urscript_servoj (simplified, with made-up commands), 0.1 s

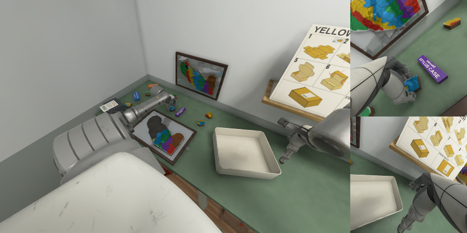R joints 79 41 -64 113 -127 93 -97, 561 -24 305, 0 0 -100, 100 0 0, 104, tips 9 -10 133, 25 112 135, 7 113 135, -11 113 131. L joints 4 49 0 81 46 -51 5, 559 651 22, 0 0 -100, -99 -16 0, 37, tips 14 -23 134, 26 -76 135, 7 -77 135, -11 -46 61. Torso joints 821. Base. Head 50 47. Camera 107 64 719, 44 52 -73, 77 -64 0
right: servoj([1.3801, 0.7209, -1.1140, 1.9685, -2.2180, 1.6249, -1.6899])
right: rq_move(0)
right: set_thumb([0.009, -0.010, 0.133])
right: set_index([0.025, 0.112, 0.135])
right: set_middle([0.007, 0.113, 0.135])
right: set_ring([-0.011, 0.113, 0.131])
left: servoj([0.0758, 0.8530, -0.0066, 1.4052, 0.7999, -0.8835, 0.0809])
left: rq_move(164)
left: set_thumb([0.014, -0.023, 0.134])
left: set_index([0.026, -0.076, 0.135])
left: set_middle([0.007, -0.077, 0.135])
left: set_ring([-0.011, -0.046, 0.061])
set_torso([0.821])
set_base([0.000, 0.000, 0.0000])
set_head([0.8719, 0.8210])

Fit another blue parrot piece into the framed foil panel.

left: servoj([0.0593, 0.8723, 0.0097, 1.4578, 0.8014, -0.9178, 0.1078])
left: rq_move(201)
left: set_thumb([0.014, -0.032, 0.133])
left: set_index([0.025, -0.072, 0.134])
left: set_middle([0.007, -0.072, 0.134])
left: set_ring([-0.011, -0.046, 0.060])
set_base([0.000, 0.000, 0.0001])
